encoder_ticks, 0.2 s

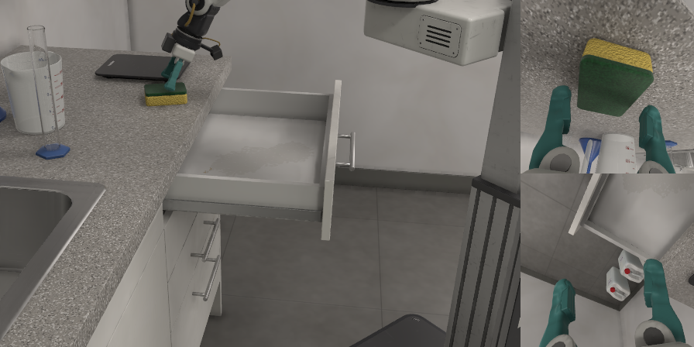R joints -19 46 -1 79 1 55 18, 534 -23 1144, 0 0 -100, 0 100 0, 72. L joints -14 85 -44 70 46 27 34, 569 369 963, 19 39 -90, -90 44 0, 72. Torso joints 879. Camera -742 1117 1495, 70 -55 -46, -61 -79 1
1834,2575,2037,2943,2057,2673,2250,72,1894,3016,1545,2840,2573,2351,2438,72,879

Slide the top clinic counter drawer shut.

1834,2577,2037,2945,2057,2670,2250,72,1847,3056,1468,2851,2714,2388,2370,32,881
